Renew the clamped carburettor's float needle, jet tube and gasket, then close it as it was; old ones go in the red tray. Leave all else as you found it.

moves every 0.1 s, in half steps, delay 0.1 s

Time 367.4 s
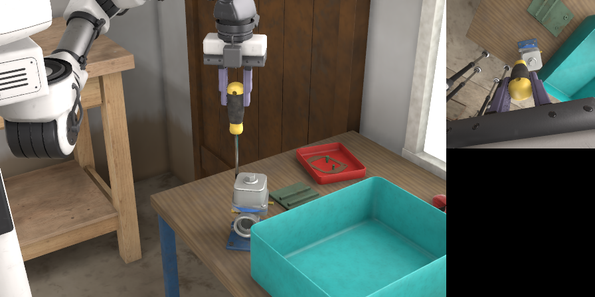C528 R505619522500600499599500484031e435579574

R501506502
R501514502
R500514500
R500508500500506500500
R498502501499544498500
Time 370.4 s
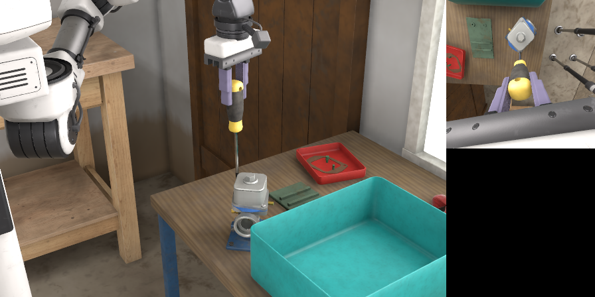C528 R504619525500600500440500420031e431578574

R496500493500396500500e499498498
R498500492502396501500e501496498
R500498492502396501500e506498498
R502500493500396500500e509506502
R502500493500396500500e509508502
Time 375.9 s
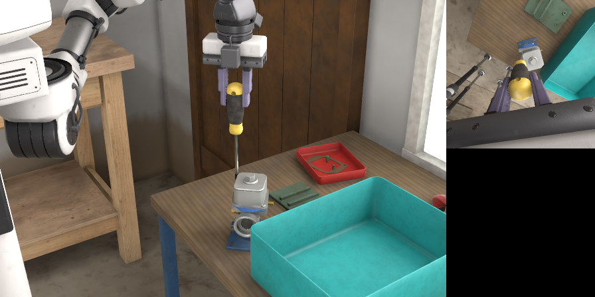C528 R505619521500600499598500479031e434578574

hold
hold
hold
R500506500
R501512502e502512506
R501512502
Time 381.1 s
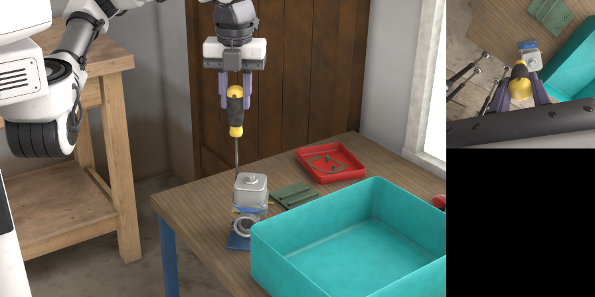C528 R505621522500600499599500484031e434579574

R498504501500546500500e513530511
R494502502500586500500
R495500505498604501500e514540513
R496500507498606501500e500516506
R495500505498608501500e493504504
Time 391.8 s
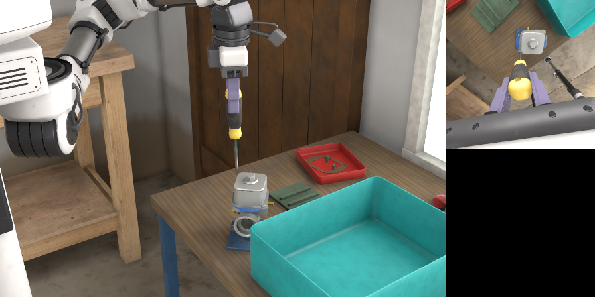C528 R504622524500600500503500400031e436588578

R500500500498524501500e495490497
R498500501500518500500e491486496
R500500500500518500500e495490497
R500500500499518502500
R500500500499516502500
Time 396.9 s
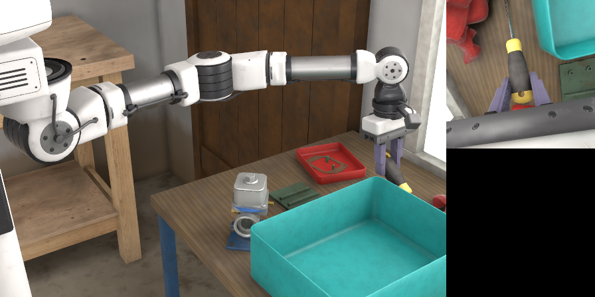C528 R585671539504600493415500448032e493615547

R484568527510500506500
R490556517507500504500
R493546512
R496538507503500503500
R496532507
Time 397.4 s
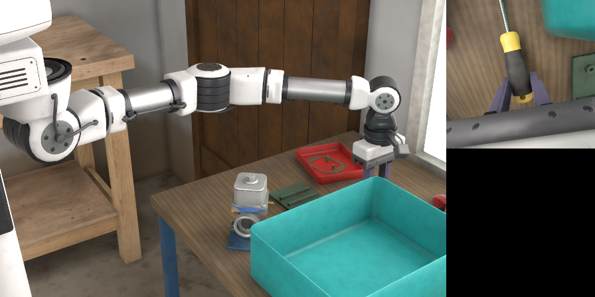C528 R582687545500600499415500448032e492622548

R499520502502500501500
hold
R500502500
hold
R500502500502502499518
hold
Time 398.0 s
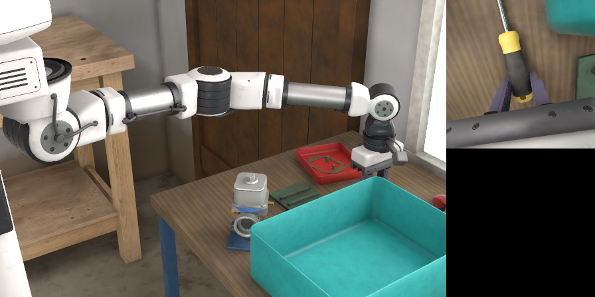C528 R582690545500600499415499448031e492624548

hold
R500502500501500502500
hold
hold
R500494500
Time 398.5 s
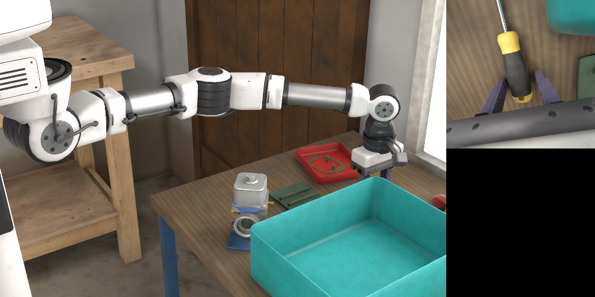C528 R582691545499600500415499448049e492624548

R500476500
R500456500
R498432499
R495414497
R491400496
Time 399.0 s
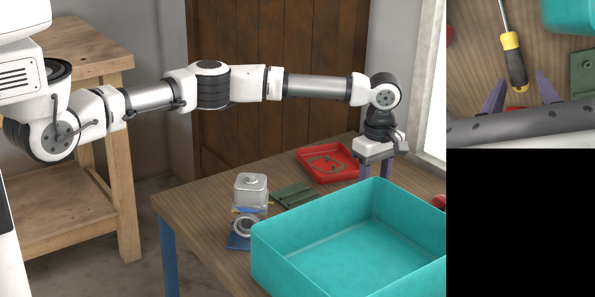C528 R582682545500600500414500448049e492619549

R484390496
R478386493
R471388491
R462394487e476454519
R457400486
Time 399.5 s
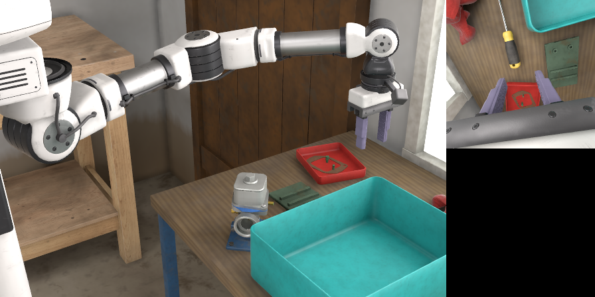C528 R577652544500600500414500448049e488604552

R460420488
R466442490
R481472492
R493492498
hold
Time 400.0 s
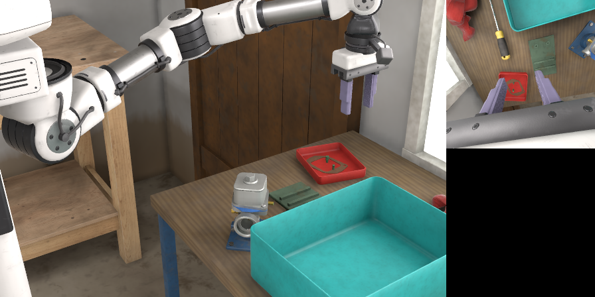C528 R567633541500600500414500448049e481596557

hold
hold
hold
hold
hold
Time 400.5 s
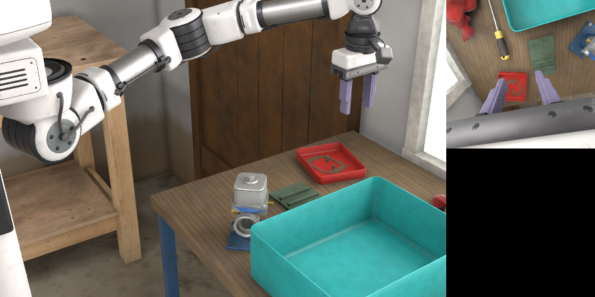C528 R567633541500600500414500448049e481596557

hold
hold
hold
hold
hold
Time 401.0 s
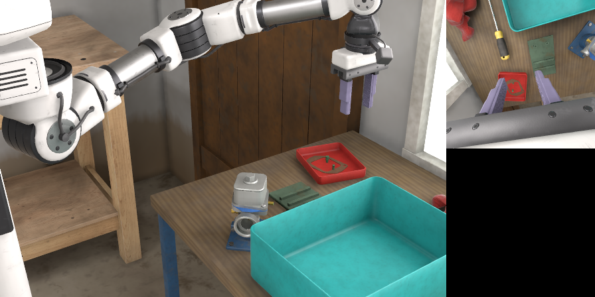C528 R567633541500600500414500448049e481596557

done
